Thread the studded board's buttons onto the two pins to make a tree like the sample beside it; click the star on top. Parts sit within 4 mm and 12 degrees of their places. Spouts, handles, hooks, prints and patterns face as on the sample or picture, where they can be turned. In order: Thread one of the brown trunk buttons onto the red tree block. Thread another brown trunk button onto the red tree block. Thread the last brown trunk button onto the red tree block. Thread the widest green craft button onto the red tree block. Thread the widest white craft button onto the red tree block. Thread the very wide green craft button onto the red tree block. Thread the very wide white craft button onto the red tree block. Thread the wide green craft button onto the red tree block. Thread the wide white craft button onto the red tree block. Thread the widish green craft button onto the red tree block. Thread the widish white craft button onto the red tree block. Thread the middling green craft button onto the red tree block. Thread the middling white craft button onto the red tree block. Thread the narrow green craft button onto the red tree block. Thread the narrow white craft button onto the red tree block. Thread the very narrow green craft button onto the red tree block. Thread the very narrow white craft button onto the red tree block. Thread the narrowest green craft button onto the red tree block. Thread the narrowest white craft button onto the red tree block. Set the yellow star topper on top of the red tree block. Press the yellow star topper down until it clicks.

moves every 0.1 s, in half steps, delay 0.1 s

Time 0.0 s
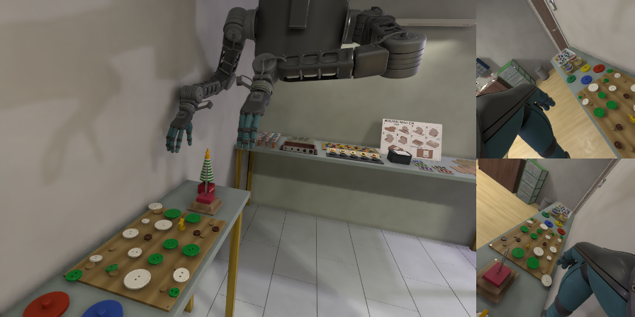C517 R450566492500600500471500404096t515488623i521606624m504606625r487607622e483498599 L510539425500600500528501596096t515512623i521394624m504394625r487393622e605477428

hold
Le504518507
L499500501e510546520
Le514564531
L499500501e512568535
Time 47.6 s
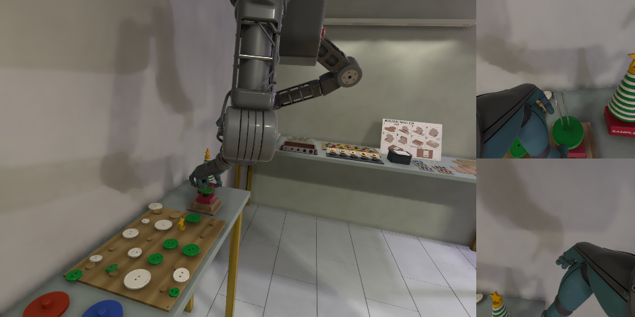C517 R494553541456580459415476546096t515488623i521606624m504606625r487607622e613484525 L475597465496594535600500510040t516491617i516416617m507455564r490458556e507523364

L477494381500486500500i499499500m500501507r500502506e491454412
L477500378500484500500m500500505r500501505e496450418
L476504377499482501500m500499504e494448425
L474506378499480501500e494446433
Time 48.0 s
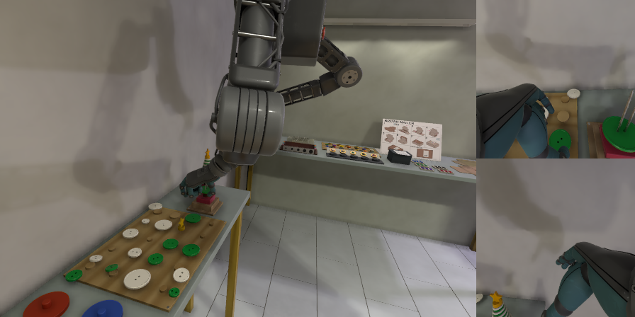C517 R494553541456580459415476546096t515488623i521606624m504606625r487607622e613484525 L471595441493594534598500519041t515492618i515414619m507457572r490460564e505513346

L473508379500480500500r500500501e492446440
L473512379500478500500e492446446
L473514379499478499500
L471514381497478500500
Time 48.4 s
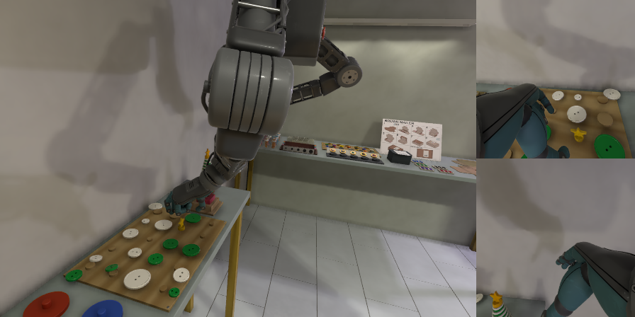C517 R494553541456580459415476546096t515488623i521606624m504606625r487607622e613484525 L465596416488594533595501533042t515492618i515414619m506456574r490460566e504502333

L471518381499480501500
L471520381500482500500
L471522381500482500500e480458472
L469526381499484499500
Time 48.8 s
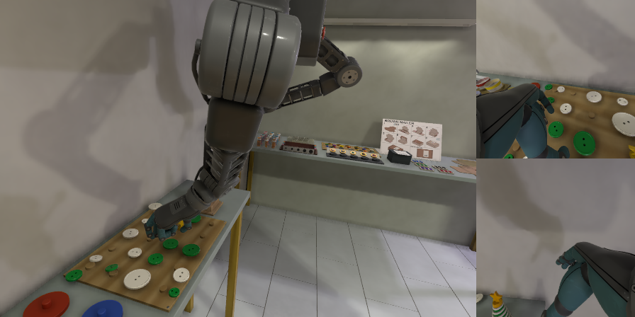C517 R494553541456580459415476546096t515488623i521606624m504606625r487607622e613484525 L460599394484594531590501544042t515492618i515414619m506456574r490460566e502492325

L468530389499486501500
L474532414499490501500
L480530445
L487520474499498499500
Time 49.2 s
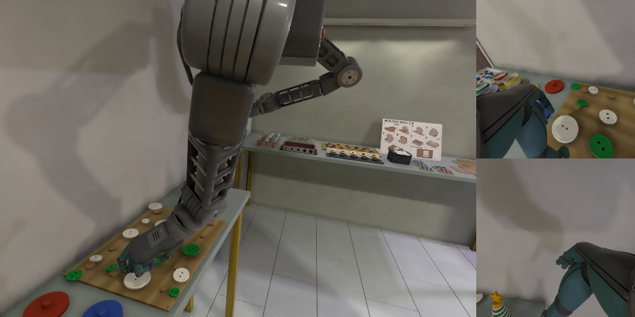C517 R494553541456580459415476546096t515488623i521606624m504606625r487607622e613484525 L453606369480594529584501554042t515492618i515414619m506456574r490460566e499487322

hold
hold
L501500501500500500500
hold
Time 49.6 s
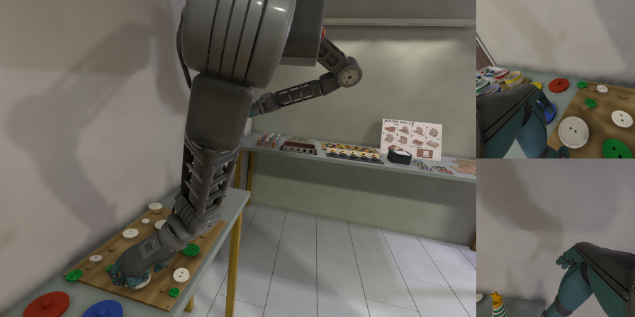C517 R494553541456580459415476546096t515488623i521606624m504606625r487607622e613484525 L451608366481594528584501555042t515492618i515414619m506456574r490460566e499487322

L498502504
L487512522
L476524540
L480532534
L491532516
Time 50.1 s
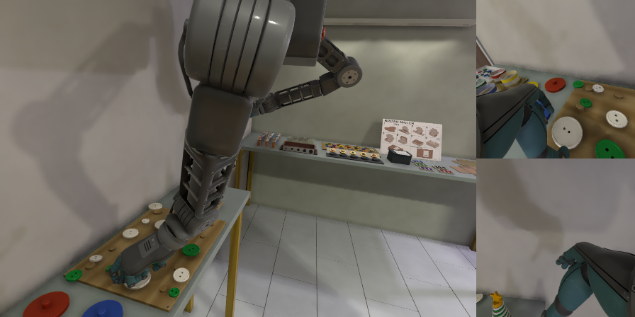C517 R494553541455580459415476546096t515488623i521606624m504606625r487607622e613484525 L449610368481594528584501555042t515492618i515414619m506456574r490460566e500491325

L499522501
hold
hold
hold
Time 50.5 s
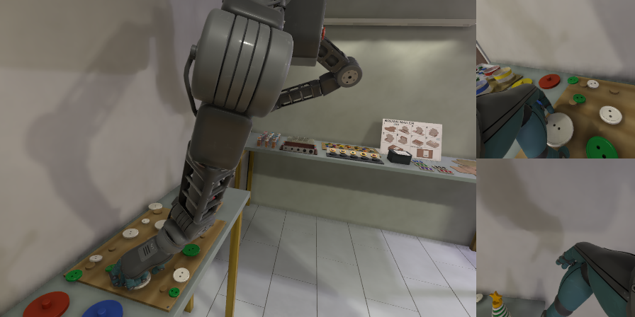C517 R494553541455580459415476546096t515488623i521606624m504606625r487607622e613484525 L448615372481594528584501555042t515492618i515414619m506456574r490460566e500496328

L500504500t500498497i500505493
L499508501t500495493
Lt500496492i500504492
L499502501t500497496i500503496
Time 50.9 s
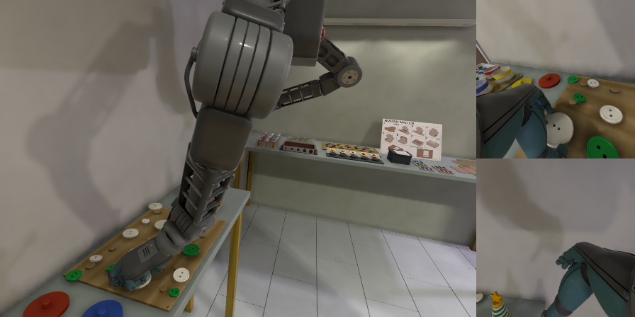C517 R494553541455580459415476546096t515488623i521606624m504606625r487607622e613484525 L447616372481594528584501555036t515489613i515418613m506456574r490460566e501496328

Lt500498503i501504501m500500499r500500499
Lt500496504i500505502m500500497r500500497
L500492500t500493499i501507498
L501482501t501491497m500500497r500500497
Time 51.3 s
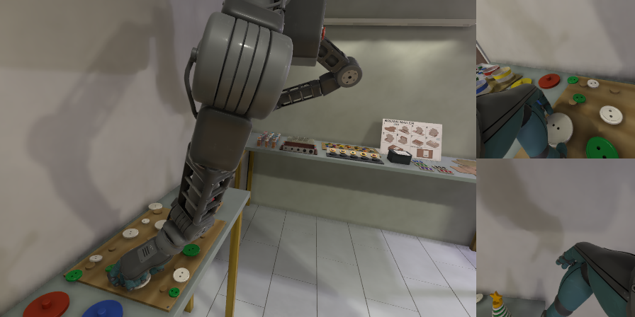C517 R494553541455580459415476546096t515488623i521606624m504606625r487607622e613484525 L447616372480594528584501555035t515488614i515420612m507456573r490460565e501497328

L500468500i501508497m500500497r500500497
L499458499t500491498m500500497e487468479
L500470500i501510497m500500497r500499498e487476485
L500488500t499491498i501511497m500500497r500499498
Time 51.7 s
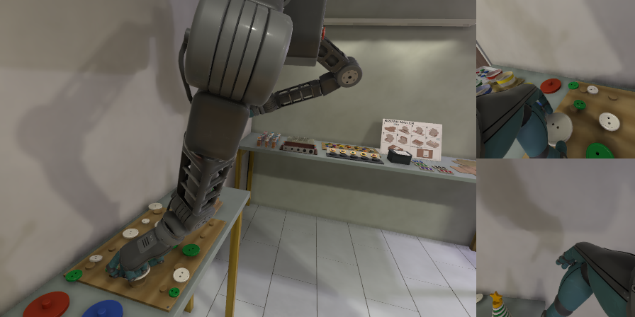C517 R494553541455580459415476546096t515488623i521606624m504606625r487607622e613484525 L447609372480594528584501555034t516486612i515419611m507456569r490460561e499492325

hold
Lt500489498i502512496m500500497r500499498
L500496500
L502474509
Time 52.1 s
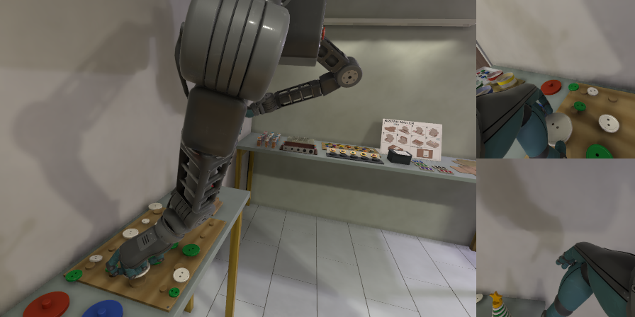C517 R494553541455580459415476546096t515488623i521606624m504606625r487607622e613484525 L447609372481594528584501555033t516486611i515419611m507456565r490458558e498491325

L506450519i502513496m500499498r500499498
L514430546499498501500
L524422572500498503500
L531426595500496503500
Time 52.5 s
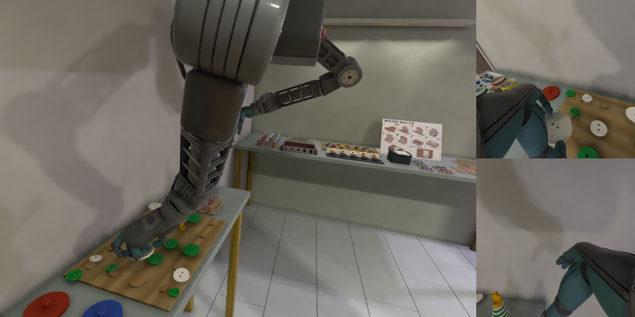C517 R494553541455580459415476546096t515488623i521606624m504606625r487607622e613484525 L449598378480594528583502555034t515486611i515420611m507455563r490457556e498487322

L534436601500496503500
L536446610500496503500e519550531
L536452613498496504500e523562541
L536456615498494504500e531574556
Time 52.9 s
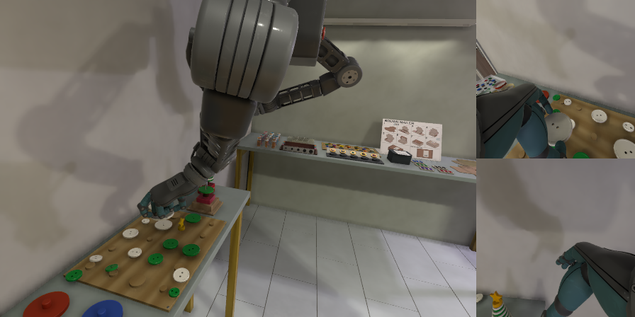C517 R494553541455580459415476546096t515488623i521606624m504606625r487607622e613484525 L456585399477594526581504558034t515486611i515420611m507455563r490457556e501491325

L539462616500494503500e536578567
L539466616500494503500e537578577
L539470616498496504500e536576588
L539474618500496506500e534572598
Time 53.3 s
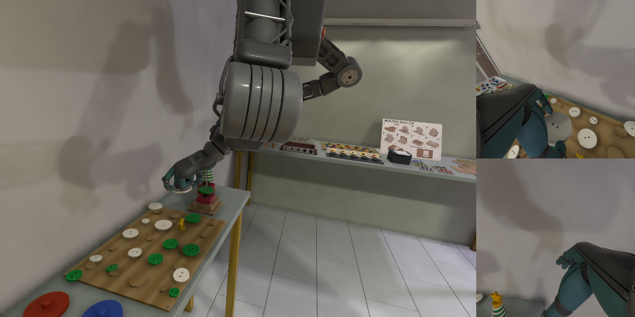C517 R494553541455580459415476546096t515488623i521606624m504606625r487607622e613484525 L463578420474593525579506561034t515486611i515420611m507455563r490457556e508507338

L539476618500496503500e532564605
L539480618500496503500e530556612
L539484618500496503500e526546616
L539492616500496503500e523536616
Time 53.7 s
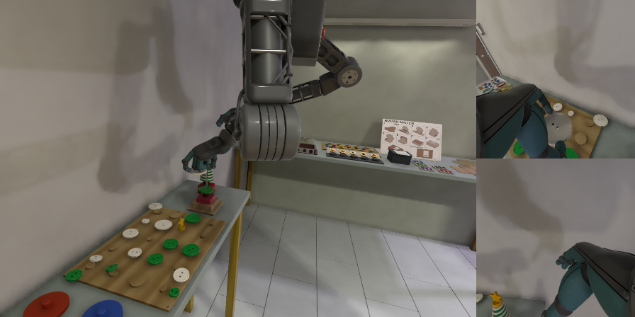C517 R494553541455580459415476546096t515488623i521606624m504606625r487607622e613484525 L472573447471593523577509564034t515486611i515420611m507455563r490457556e514521359

L534496607e519524609
L527504581e514514582
L518510551500500500500
L507510523
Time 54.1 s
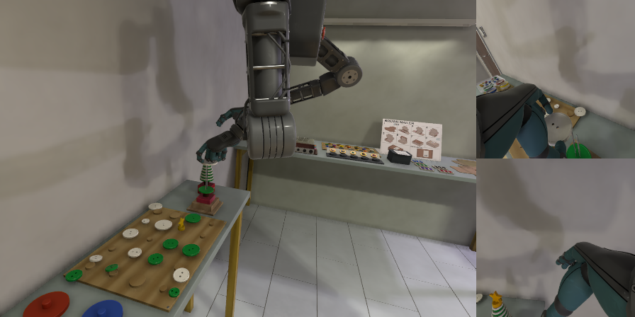C517 R494553541455580459415476546096t515488623i521606624m504606625r487607622e613484525 L479573466469593522575509565034t515486611i515420611m507455563r490457556e519526381

hold
L500500500
hold
L499502501
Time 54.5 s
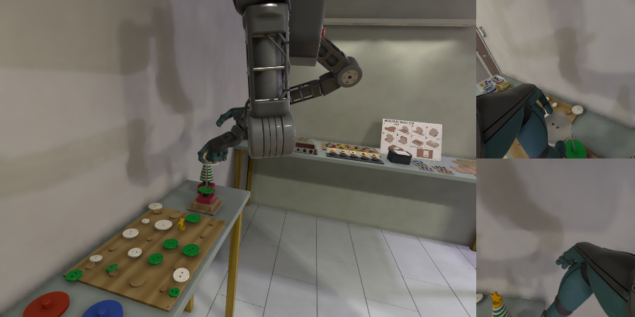C517 R494553541455580459415476546096t515488623i521606624m504606625r487607622e613484525 L480573468469593522575510565034t515486611i515420611m507455563r490457556e519526384

L489508512
L479512524500500503500
L480512523
L491510514
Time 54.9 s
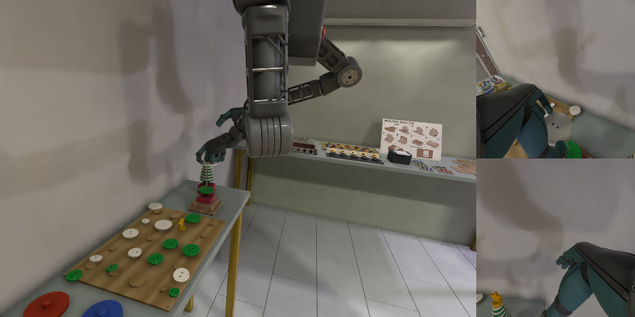C517 R494553541455580459415476546096t515488623i521606624m504606625r487607622e613484525 L478575470469592522575510565034t515486611i515420611m507455563r490457556e518527386

L497510503
L499510501
L499508501
L500508500
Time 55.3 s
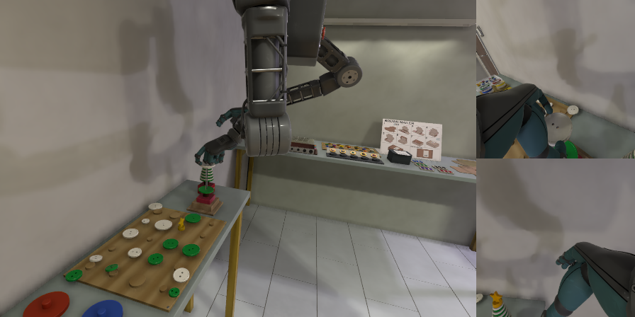C517 R494553541455580459415476546096t515488623i521606624m504606625r487607622e613484525 L476577472468592522575510565034t515486611i515420611m507455563r490457556e518527388

hold
hold
hold
L500514500
